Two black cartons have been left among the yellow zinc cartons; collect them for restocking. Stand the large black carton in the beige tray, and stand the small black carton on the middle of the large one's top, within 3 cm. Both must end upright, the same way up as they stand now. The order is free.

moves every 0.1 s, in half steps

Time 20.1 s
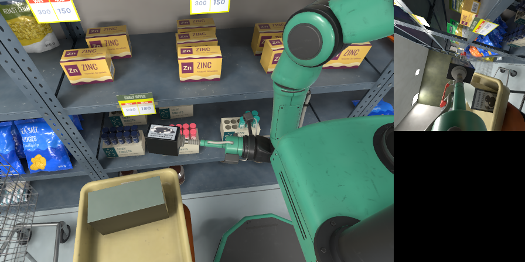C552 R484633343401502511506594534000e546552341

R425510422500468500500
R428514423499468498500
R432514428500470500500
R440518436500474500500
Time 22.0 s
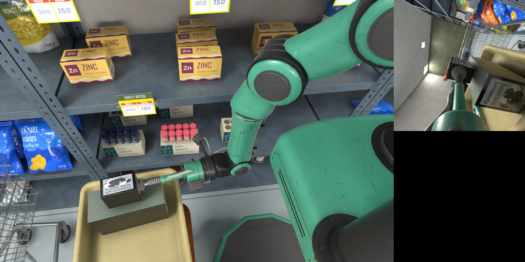C552 R460642317403502475493594534000e532562330

Re492498507
Re485498511
Re484496514
Re485496513
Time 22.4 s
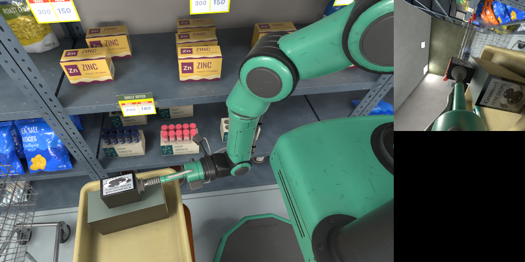C552 R460643317403502475493594534000e529562331

Re487496513
R499502496
R499506496
R497510499
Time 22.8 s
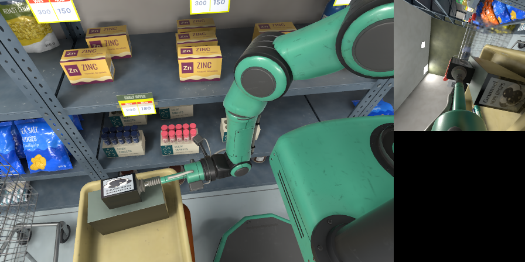C552 R460643317403502475493594534000e527562332

R497512499
R499512498
R497500499
hold
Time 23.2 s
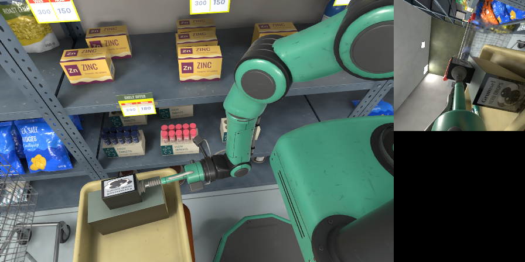C552 R460644317403502475493594534000e527564332

hold
hold
hold
hold
R499500498500500500530
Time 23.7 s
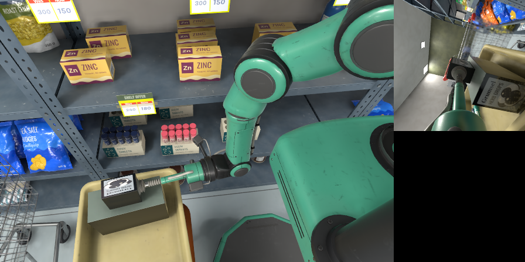C552 R460644317403502475493594534000e527563332

hold
hold
hold
R506494500499500498500
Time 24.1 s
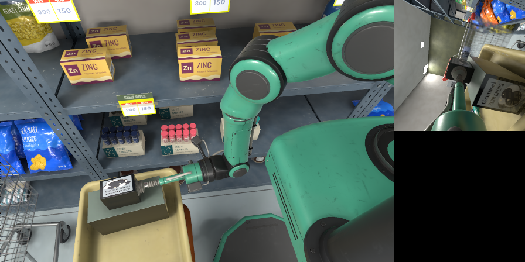C552 R459645316403503475494594534040e528563333

R525482504502500493500
R539470508504500486500
R537464509505500477500
R530464507507500470500
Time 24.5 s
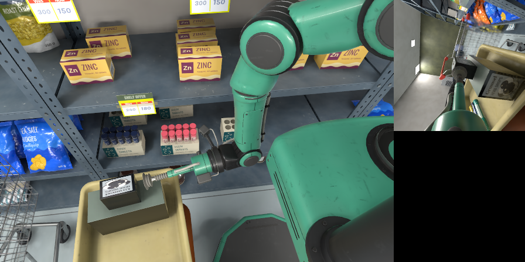C552 R466638318404517476507593537040e530550335

R525462504506498468500
R520462504508498468500
R518466504508498468500
R518468503506500468500
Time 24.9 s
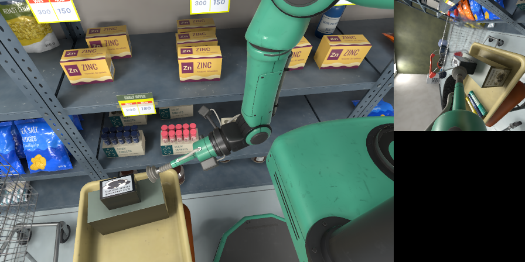C552 R470631319412541477529586543040e535526333

R513472502506500473500
R509478501506500479500
R504488501504500488500
hold
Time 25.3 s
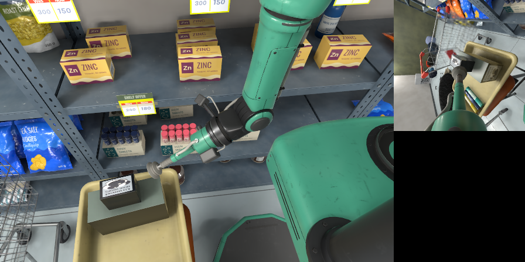C552 R472627320418553479540580546040e539512327

hold
R501498502
hold
hold
R504498501
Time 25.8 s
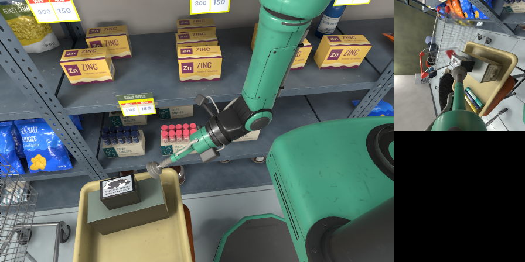C552 R471627320418553479540580546040e539512327

R505496503
hold
hold
hold
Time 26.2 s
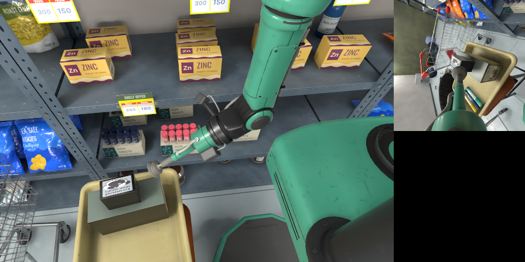C552 R472627320418553479540580546040e539512328

hold
hold
hold
hold
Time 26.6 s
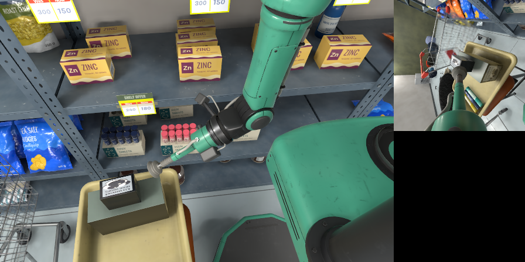C552 R472627320418553479540580546040e539512328

hold
hold
hold
hold
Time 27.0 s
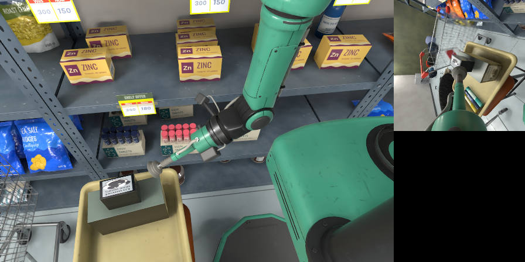C552 R472627320418553479540580546040e539512328

done
